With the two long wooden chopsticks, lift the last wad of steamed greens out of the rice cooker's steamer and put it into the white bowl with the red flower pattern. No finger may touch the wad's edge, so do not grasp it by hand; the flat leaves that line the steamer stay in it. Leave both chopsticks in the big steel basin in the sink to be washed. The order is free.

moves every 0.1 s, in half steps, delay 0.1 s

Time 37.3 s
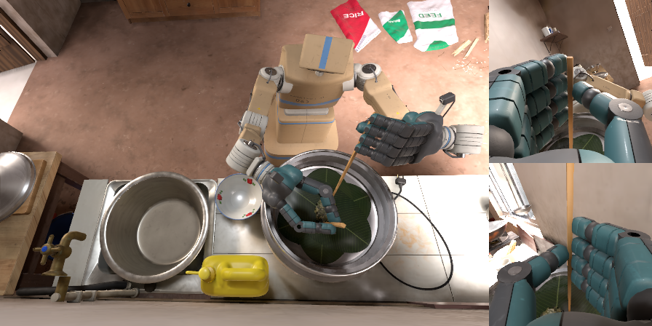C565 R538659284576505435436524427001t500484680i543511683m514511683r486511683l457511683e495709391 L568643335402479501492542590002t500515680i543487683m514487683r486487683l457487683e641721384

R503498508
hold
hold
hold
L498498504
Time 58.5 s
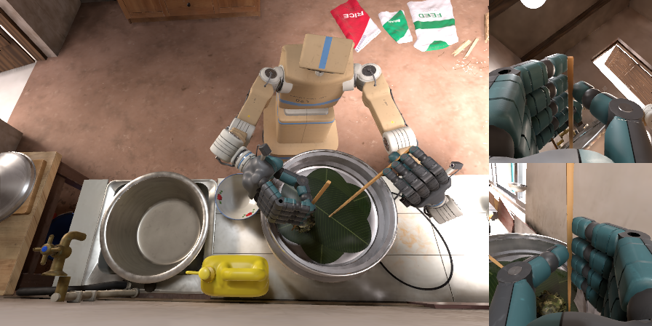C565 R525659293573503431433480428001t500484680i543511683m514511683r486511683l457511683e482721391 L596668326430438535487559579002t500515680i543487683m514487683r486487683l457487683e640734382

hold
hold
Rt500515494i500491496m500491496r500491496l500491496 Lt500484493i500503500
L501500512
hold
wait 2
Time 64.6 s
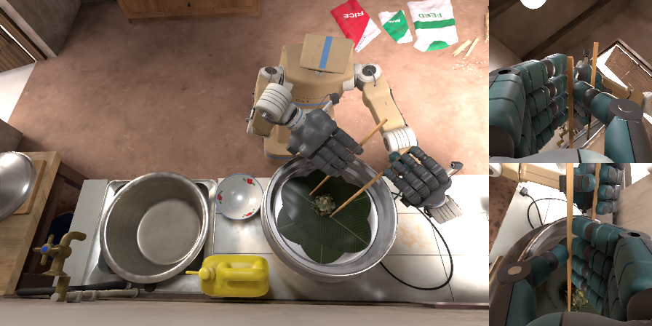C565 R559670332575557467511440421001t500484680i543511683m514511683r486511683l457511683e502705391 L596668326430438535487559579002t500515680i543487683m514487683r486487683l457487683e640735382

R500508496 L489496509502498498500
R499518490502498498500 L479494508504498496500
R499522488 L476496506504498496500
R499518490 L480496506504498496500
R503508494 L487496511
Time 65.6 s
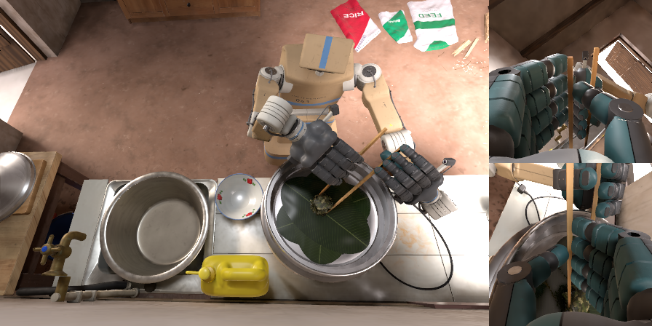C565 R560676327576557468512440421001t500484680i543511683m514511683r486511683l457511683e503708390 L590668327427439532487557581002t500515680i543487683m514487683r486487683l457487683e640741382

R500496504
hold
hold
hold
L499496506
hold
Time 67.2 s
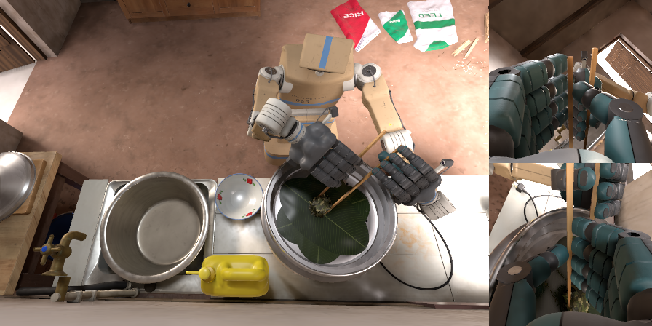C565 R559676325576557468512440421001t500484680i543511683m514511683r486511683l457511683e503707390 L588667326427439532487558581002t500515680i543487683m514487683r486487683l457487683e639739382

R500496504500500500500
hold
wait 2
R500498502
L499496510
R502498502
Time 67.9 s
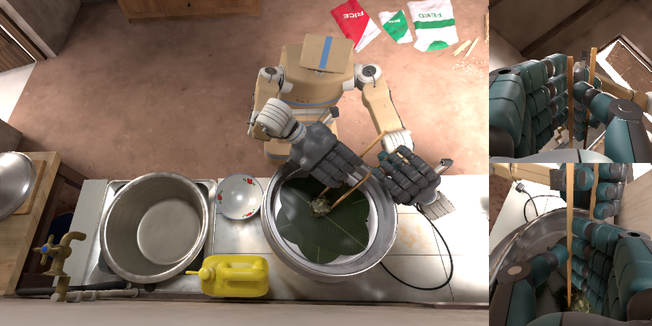C565 R559676325575557468512440421001t500484680i543511683m514511683r486511683l457511683e503707390 L588667326427439532487557581002t500515680i543487683m514487683r486487683l457487683e639740382

R502496502 L497498510
hold
hold
hold
R491498507498496498500 L500494502
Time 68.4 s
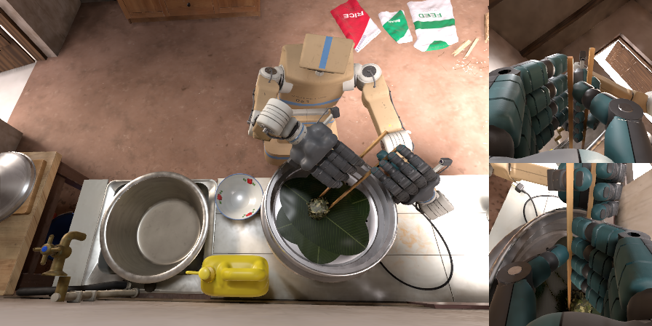C565 R560675325576557468512440421001t500484680i543511683m514511683r486511683l457511683e503707390 L588667327427439532488557581002t500515680i543487683m514487683r486487683l457487683e639741382

R481498510498492498500 L500494498498500498500
R473496509498490496500 L496494500496498496500
R473494509496490496500 L492494505496498496500
R474496504496488496500 L491494507496498496500
R476496502495486494500 L487494511496498496500
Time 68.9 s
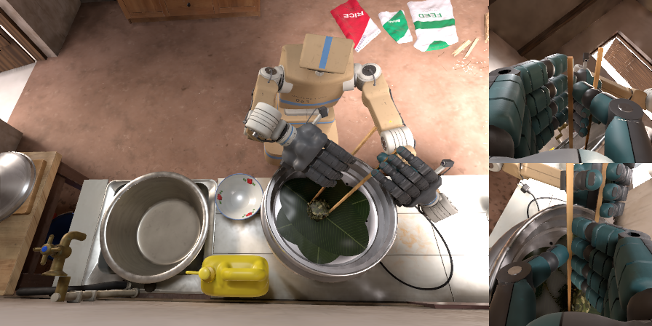C565 R553675326580554474517437424001t500484680i543511683m514511683r486511683l457511683e499707391 L587667325426442533488560579002t500515680i543487683m514487683r486487683l457487683e636731382

R478496502495488494500 L487496513496498496500
R482498502496490496500 L489498513
R488498503 L493496513498498498500e494494501
Le498500498
Le496496500
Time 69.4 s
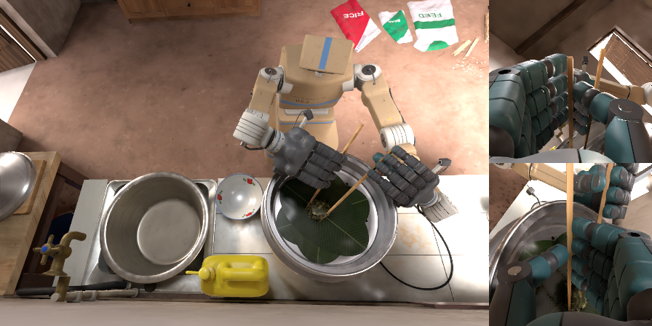C565 R549675326583551478521435427001t500484680i543511683m514511683r486511683l457511683e496706391 L584666324424444534489562577002t500515680i543487683m514487683r486487683l457487683e634728382

L501496516i500502500e496492504
L501498516
hold
hold
hold
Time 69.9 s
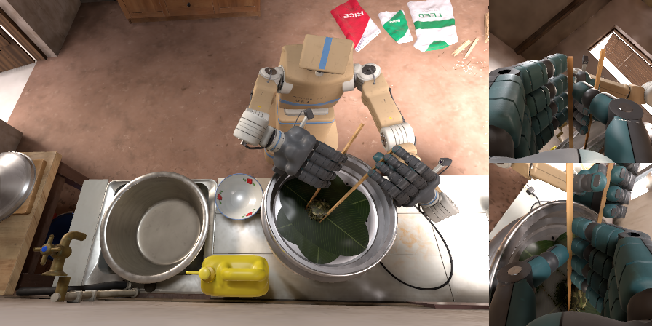C565 R549675326583551478521435427001t500484680i543511683m514511683r486511683l457511683e496706392 L585666324424444534489562577002t500515680i543487683m514487683r486487683l457487683e634727382

hold
hold
R503496506 L501498516
hold
hold
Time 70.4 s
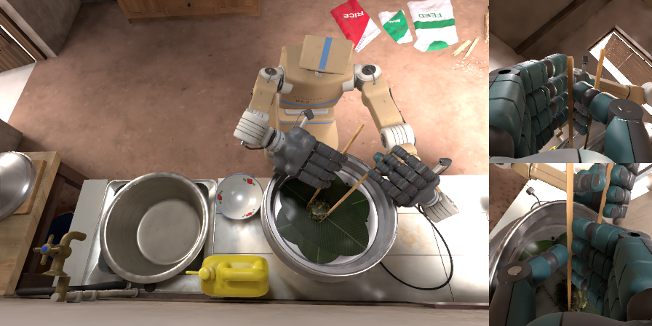C565 R550675326583551478521435427001t500484680i543511683m514511683r486511683l457511683e496706392 L585666325424444534489562577002t500515680i543487683m514487683r486487683l457487683e635728382

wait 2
R504498502 L499498514
R506498499
R506498499 L499500514
R504498500 L497500514
R504498502 L497498514500498502500
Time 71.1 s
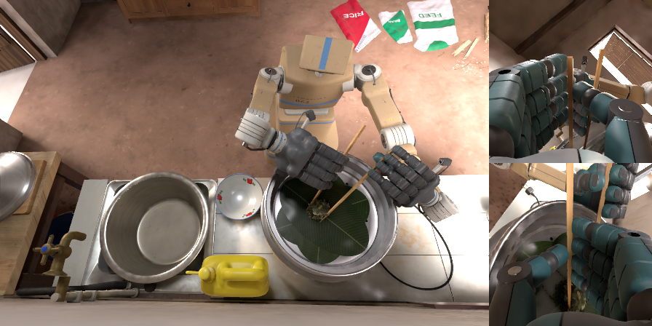C565 R551675325583551478521435427001t500484680i543511683m514511683r486511683l457511683e498705392 L584666325424444534489562577002t500515680i543487683m514487683r486487683l457487683e635729382

hold
hold
hold
R500496504 L499498512
L499500514502500500500
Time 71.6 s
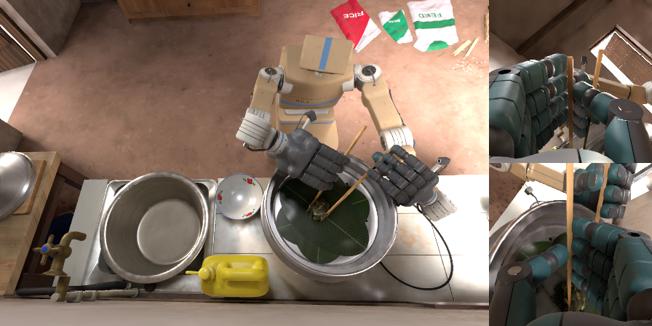C565 R551675325583551478521435427001t500484680i543511683m514511683r486511683l457511683e498705392 L584666325424444533488562577002t500515680i543487683m514487683r486487683l457487683e636732382

R502498504
L501500510
hold
hold
R500498504
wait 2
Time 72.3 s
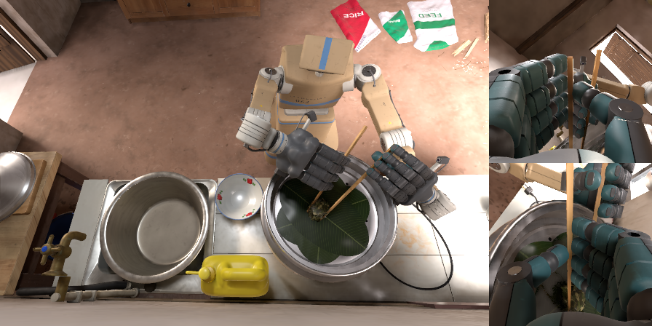C565 R551675324583551478521435427001t500484680i543511683m514511683r486511683l457511683e498704392 L584666326424444533488562578002t500515680i543487683m514487683r486487683l457487683e637735382

L499498508
hold
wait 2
R502498504 L499498510
R504498502 L497498512
hold
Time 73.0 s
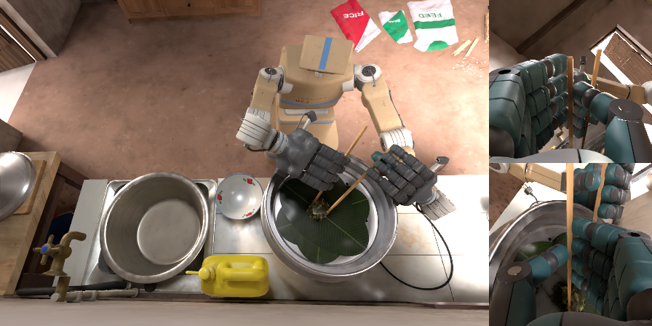C565 R551675324583551478521435427001t500484680i543511683m514511683r486511683l457511683e498704392 L584666326424444533488562578002t500515680i543487683m514487683r486487683l457487683e637735382

R502498504
hold
hold
R497498510 L505498506
R493500515 L506498501500502500500
R495502514 L504496504
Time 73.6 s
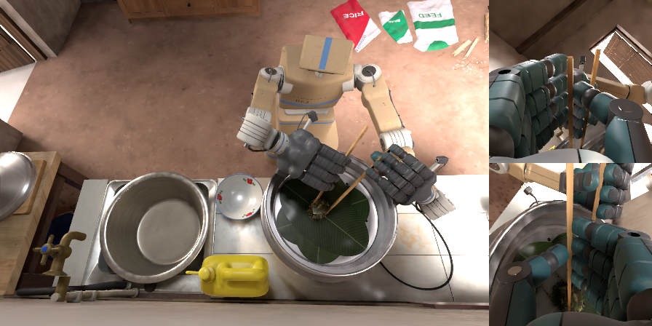C565 R551675325583551478521435427001t500484680i543511683m514511683r486511683l457511683e497705391 L584667326424444533488562578002t500515680i543487683m514487683r486487683l457487683e636733382

R501504512
hold
hold
R502496504 L499498514
R504496502 L497498514
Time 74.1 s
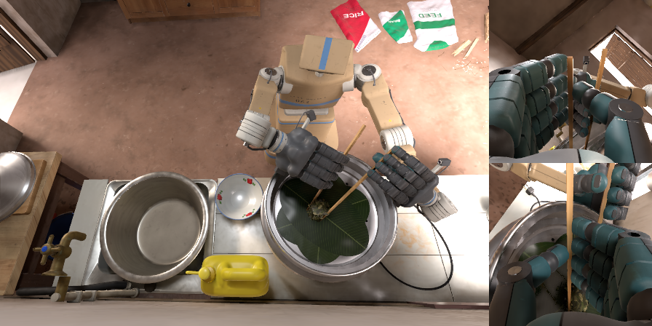C565 R551676326583551478521435427001t500484680i543511683m514511683r486511683l457511683e497707391 L584666325424444533488562578002t500515680i543487683m514487683r486487683l457487683e636731382

L497498514
R504498502 L497498514
hold
L499498510
L499498510
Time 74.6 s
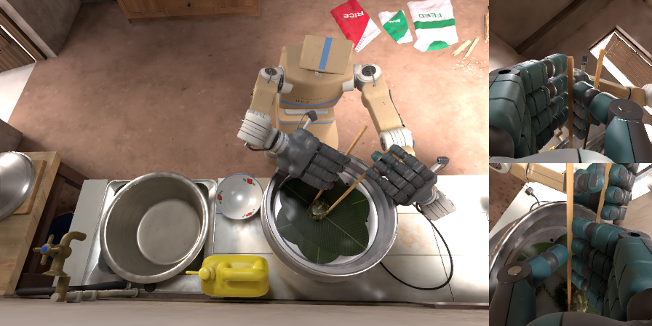C565 R552676325583551478521435427001t500484680i543511683m514511683r486511683l457511683e497707391 L584666326424444533488562578002t500515680i543487683m514487683r486487683l457487683e636734382

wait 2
L499498510
R502498504 L497498512
hold
L497498512
R500496504
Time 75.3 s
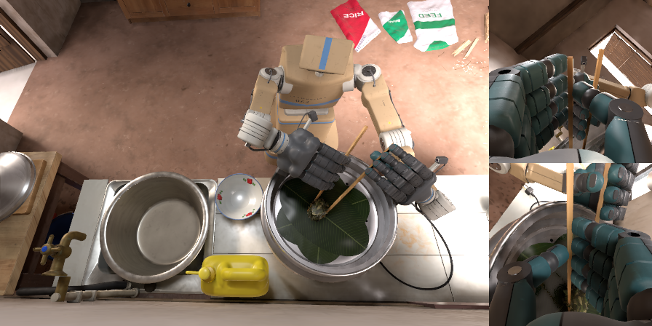C565 R552676325583551478521435427001t500484680i543511683m514511683r486511683l457511683e498707391 L583666326424444533488562578002t500515680i543487683m514487683r486487683l457487683e636735382

hold
hold
R502498504
hold
hold
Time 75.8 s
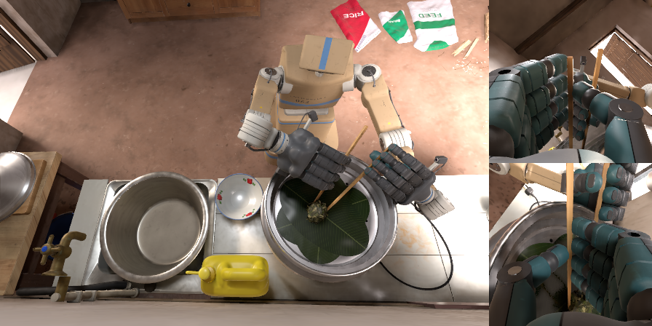C565 R552676325583551478521435427001t500484680i543511683m514511683r486511683l457511683e498707391 L583667326424444533488562578002t500515680i543487683m514487683r486487683l457487683e636736382

L501496508
hold
R499496506 L501496510
R499496508498498500500 L501496512498498502500
R499494510496498500500 L499496516496496502500
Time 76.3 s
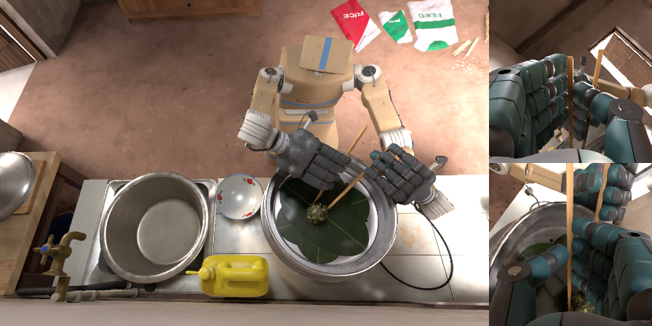C565 R552676325583551478521434428001t500484680i543511683m514511683r486511683l457511683e498706391 L583666327424444533488562577002t500515680i543487683m514487683r486487683l457487683e636736382

R499492512494500501500 L500496518
R497490514494500501500 L498492520496498502500
R496488518492498501500 L498492524494496505500
R496488520490496501500 L497492528490496505500
R494488523490496501500 L495492531490494505500
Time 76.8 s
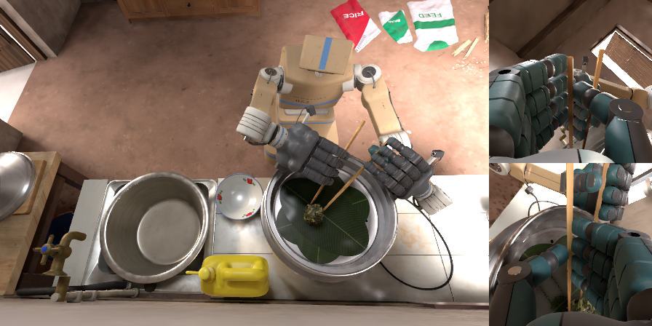C565 R551674329583550476523430433001t500484680i543511683m514511683r486511683l457511683e495709391 L582665331425443534483566574002t500515680i543487683m514487683r486487683l457487683e639743382

R492486525488494501500 L493492535490494505500
R490486527486494501500 L491494537488494505500
R489488529486494501500 L490494539488492505500
R487490529486494501500 L488496541488492505500
R486492527488492501500 L488498539488492503500t500484493i500501501
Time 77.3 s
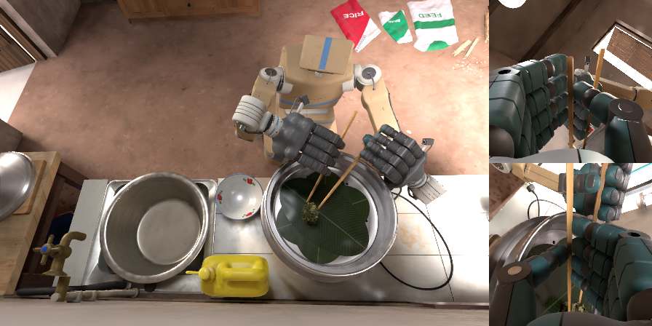C565 R548671335584548474527422443001t500484680i543511683m514511683r486511683l457511683e490712391 L579664341425444534475572565002t500515680i543487683m514487683r486487683l457487683e641752383

R484490526488492499500 L485498537488492503500
R484490524490492499500 L483496536490492503500
R484492522490492499500 L481496532490494503500
R484492522490494499500 L483496530492494503500
R484494520492494499500 L482496528494494503500
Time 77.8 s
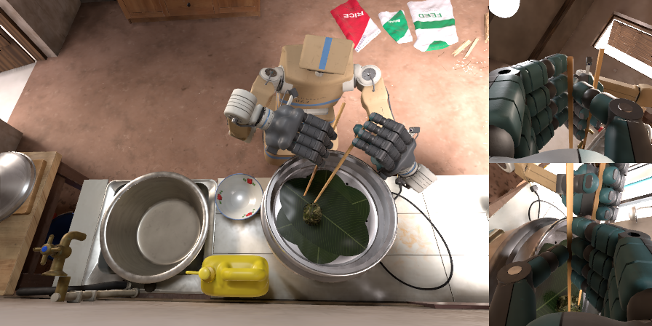C565 R543669341586545474530416454001t500484680i543511683m514511683r486511683l457511683e484714392 L574664350424445533469577556002t500515680i543487683m514487683r486487683l457487683e642758384

R485494515494494499500 L484496524494494501500
R487494513496496498500 L486496519494494501500
R489494511496496498500 L490496517
R491494509 L493496513498498500500
L497496506
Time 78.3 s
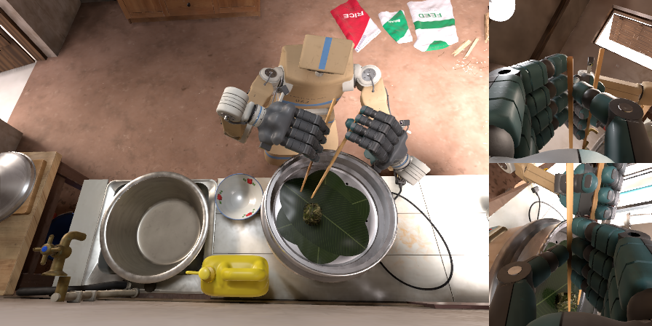C565 R539668344587543476530414459001t500484680i543511683m514511683r486511683l457511683e480715393 L570664354423446532466579551002t500515680i543487683m514487683r486487683l457487683e641760384

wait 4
L502496504
hold
hold
R502490496506502495500 L506486497506498499500
R503482486511504491500 L507474489514498497500
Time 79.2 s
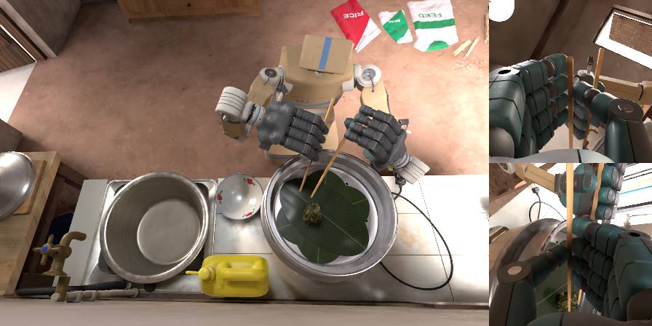C565 R539668344587542476530414458001t500484680i543511683m514511683r486511683l457511683e480715393 L570663354422445532466578552002t500515680i543487683m514487683r486487683l457487683e642760384

R504476480515506487500 L509464485518498494500
R502472478519508484500 L510458481521498492500
R502470474521508484500 L512456481523498492500
R504470474520508482500 L512456479525496492500
R504472474520510482500 L512456479525496492500
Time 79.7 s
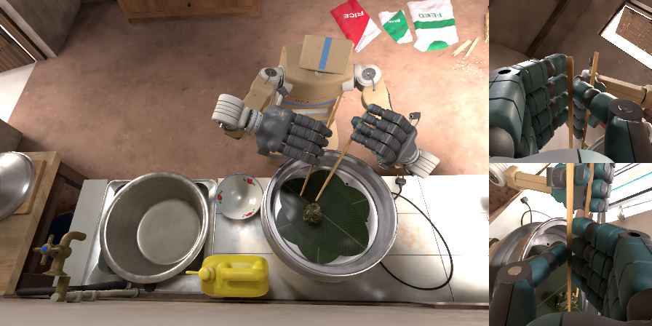C565 R540662337591534478516420442001t500484680i543511683m514511683r486511683l457511683e484709394 L572653348418446520470569566002t500515680i543487683m514487683r486487683l457487683e645752383

R502472474520510482500 L510456479524496494500
R502470476520508482500 L508456479524496494500
R502472474520508482500 L508458477523498492500
R497480472521510484500 L505464471523498492500
R493488468521510484500 L499472466523496492500
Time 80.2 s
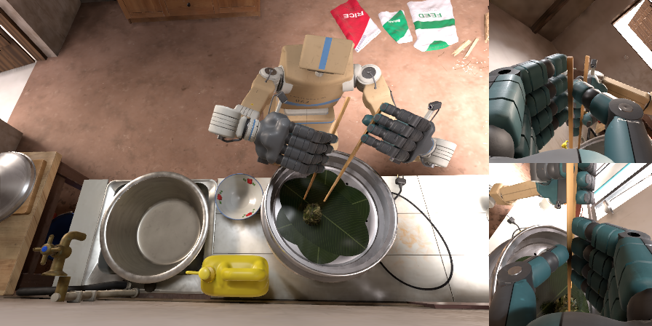C565 R540655329594523477498432426001t500484680i543511683m514511683r486511683l457511683e488703395 L574643340414450505473554579002t500515680i543487683m514487683r486487683l457487683e646741383

R489498463520508482500 L490482459525496492500
R486508461518508482500 L486490455523496492500
R485518465515506489500 L484504461516496495500
R488524473509504493500 L485516471510498497500
R493524487 L488520479
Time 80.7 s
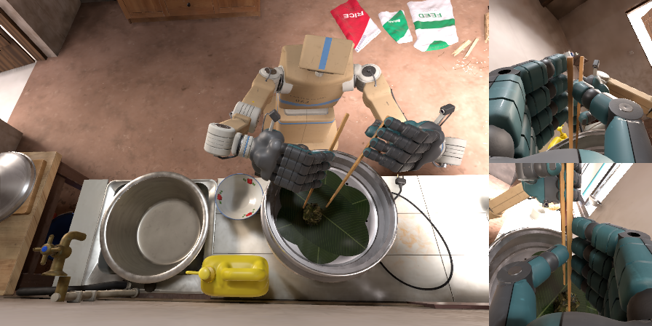C565 R536657317596515474486448416001t500484680i543511683m514511683r486511683l457511683e489700396 L571641328410456494474540588002t500515680i543487683m514487683r486487683l457487683e642735382

R495524492 L489518487502498500500
R498512500500502500500 L494508497
hold
hold
hold
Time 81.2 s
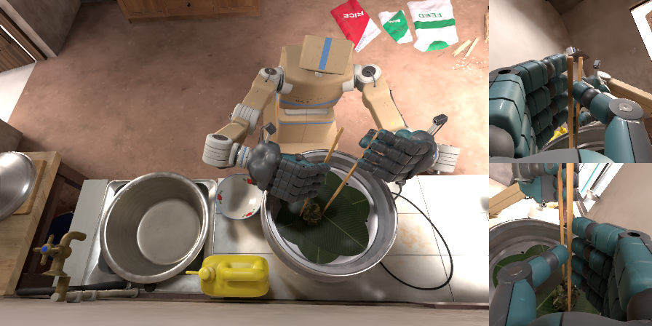C565 R534661314595514473484449416001t500484680i543511683m514511683r486511683l457511683e488703395 L569645326410456492474538589002t500515680i543487683m514487683r486487683l457487683e641736382

R503504506498502498500 L500506498
R502510504 L495512492
R502516498 L491514491
R502512500 L489510493
R506510501 L490506497
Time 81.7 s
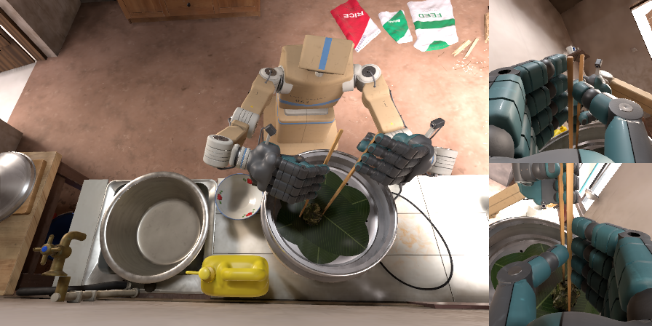C565 R534663313595513472483448416001t500484680i543511683m514511683r486511683l457511683e486708393 L567648323410456492474538588002t500515680i543487683m514487683r486487683l457487683e640738382

R508506503 L490502499
R510504503 L490500501
R512502505 L490498503
R512502505 L492496503
R509500505 L494496505
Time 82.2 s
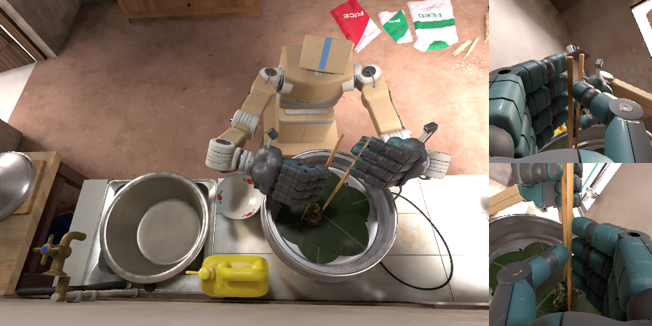C565 R536665313595513473483448416001t500484680i543511683m514511683r486511683l457511683e487710392 L564649322410456492474538588002t500515680i543487683m514487683r486487683l457487683e637738382

R507498505 L496496504
hold
hold
hold
R505500506 L500496504
L499496506
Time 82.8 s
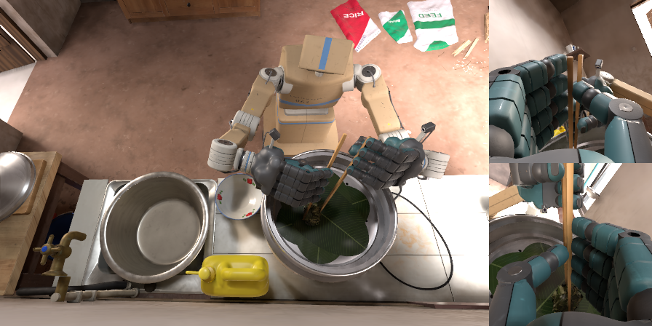C565 R537665312595513472483448416001t500484680i543511683m514511683r486511683l457511683e487711392 L563649322410456492474538588002t500515680i543487683m514487683r486487683l457487683e637738382

R507500505 L497496506
L498496504500502502500
L500496504
L500496504
R503498508500500498500
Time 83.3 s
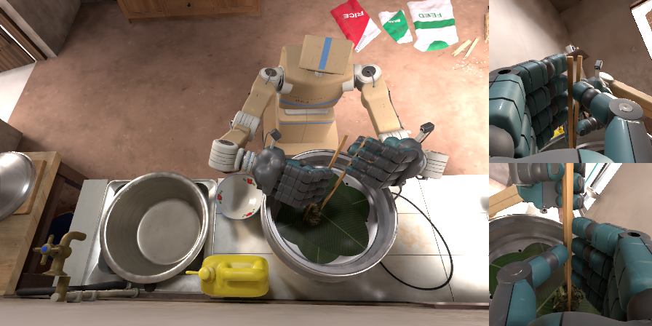C565 R537666312595513472483448416001t500484680i543511683m514511683r486511683l457511683e487711392 L562649322410456493474538589002t500515680i543487683m514487683r486487683l457487683e636738382

hold
hold
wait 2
R504498504
hold
R505498506
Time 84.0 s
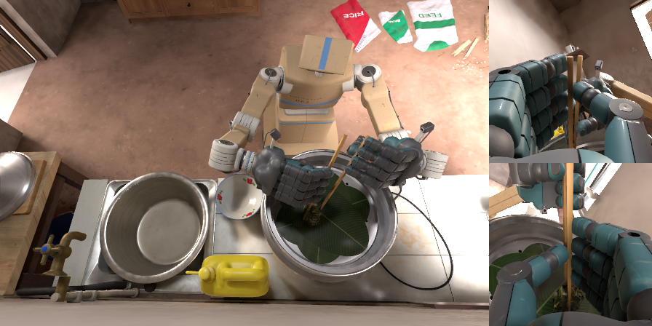C565 R538666312595513472483448416001t500484680i543511683m514511683r486511683l457511683e487712392 L562648323410456493474538589002t500515680i543487683m514487683r486487683l457487683e636738382

hold
hold
hold
L502496504498502504500
R503496508 L503496508
R503496512498500500500 L501498510498502504500
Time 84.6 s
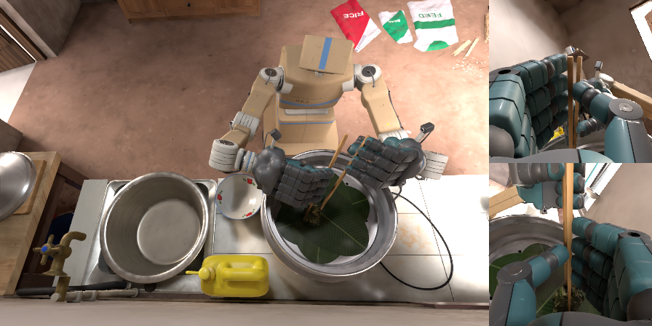C565 R538665312595513472483448416001t500484680i543511683m514511683r486511683l457511683e487712392 L562648323411455494474538589002t500515680i543487683m514487683r486487683l457487683e636738382

R502492518496500502500 L502494518496500504500
R500488522494500503500 L502494526494500505500
R501484530490498505500 L503492536491500507500
R501482536489498507500 L502492544487500507500
R498480542487498507500 L501494550485500509500
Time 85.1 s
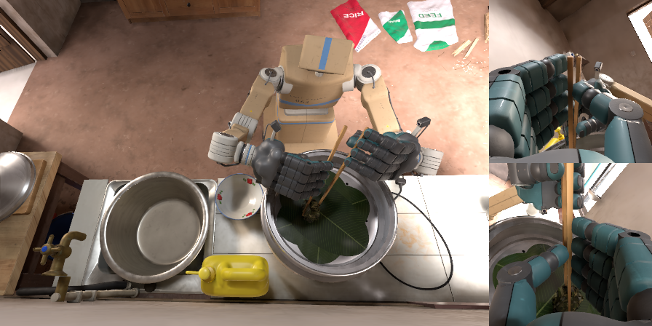C565 R537663318595515472485442420001t500484680i543511683m514511683r486511683l457511683e484714392 L562648330413451496472543586002t500515680i543487683m514487683r486487683l457487683e637743382

R496480547485498507500 L499494554485500509500
R494482547483498508500 L497498555485500509500
R494482547483498508500 L495498555483500512500
R492484545485498507500 L493500551483500512500
R490486541487496507500 L490502547485500509500
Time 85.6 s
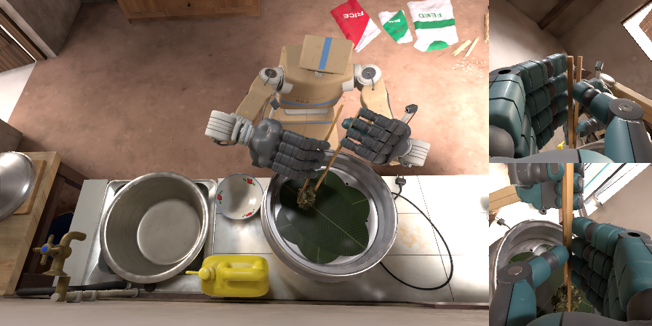C565 R535659330594518470491429430001t500484680i543511683m514511683r486511683l457511683e478716394 L561648344418443503466553578002t500515680i543487683m514487683r486487683l457487683e637753382

R489488537487496507500 L490502543485500507500
R491490533487498507500 L491502537487502507500
R492492525490500505500 L493502529491502507500
R492494521494498503500 L492502523492500505500
R495496514496498502500 L495500516494500503500
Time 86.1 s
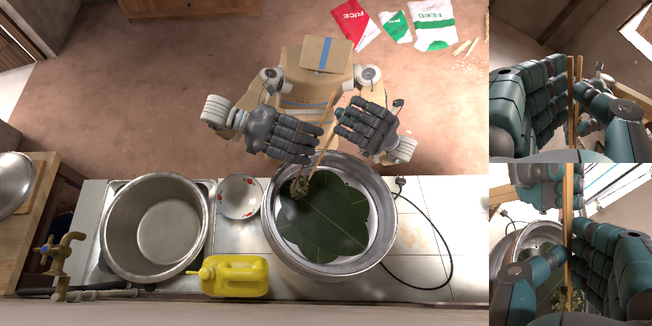C565 R532657338593520469496422438001t500484680i543511683m514511683r486511683l457511683e474716396 L558649353421440509463559572002t500515680i543487683m514487683r486487683l457487683e634758383

R499496510496498502500 L497498510496502502500
hold
R502496504 L500496504
hold
hold
hold
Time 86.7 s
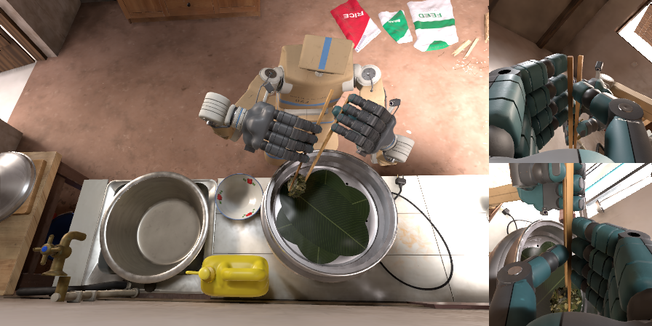C565 R531657339593521469497421439001t500484680i543511683m514511683r486511683l457511683e473716396 L558649354421439510463560571002t500515680i543487683m514487683r486487683l457487683e634759383

hold
hold
L502498504500498504500
L502498504503496508500
L502500504507494511500
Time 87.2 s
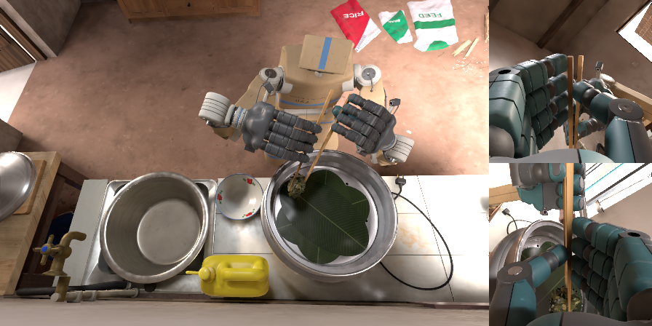C565 R531657339593521469497421439001t500484680i543511683m514511683r486511683l457511683e473716396 L558649354422438508461559571002t500515680i543487683m514487683r486487683l457487683e633760384

L503500506509494515500
L502500504510494517500
R502498504 L504498504509494515500
L504496504505498510500
R504498504498500498500 L504494504502502504500
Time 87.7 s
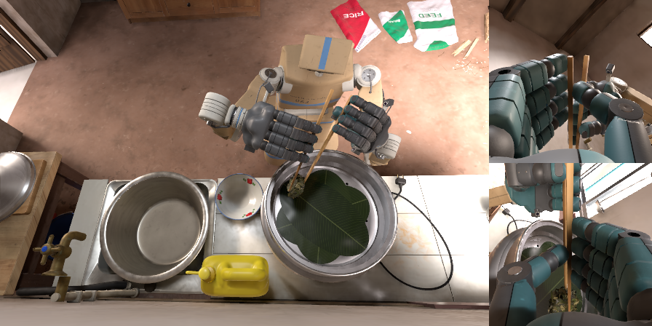C565 R531657339593521469497421439001t500484680i543511683m514511683r486511683l457511683e473716396 L558650354430428498450547572002t500515680i543487683m514487683r486487683l457487683e630768386

R505498506 L504494502
R502500504 L504494500500504502500
R502500504 L504492500
R502500504498498500500 L504492502500504500500
hold
